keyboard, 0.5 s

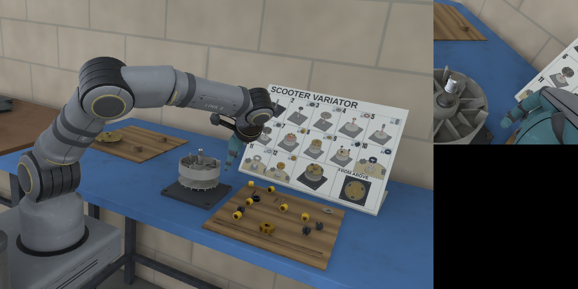R 64 350 886, -24 97 4, 18 0 98, 25, tips 13 13 105, 13 66 106, 6 36 62. Base. Camera 456, 3 32 95, 100 -9 0

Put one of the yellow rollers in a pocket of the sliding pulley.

> d38 f37 s20 k4 e15 l9
